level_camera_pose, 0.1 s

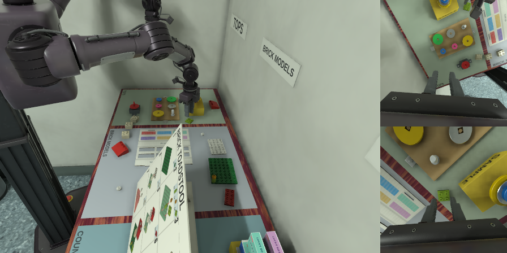R 20 588 912, 1 100 0, 53 0 85, 30. L -161 350 1093, 0 100 0, -39 0 -92, 25. Base. Camera 642, 2 59 80, 100 -4 0
R505647478501600500553500585030 L460587523500600500461500408025 B500500500

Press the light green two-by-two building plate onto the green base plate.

hold
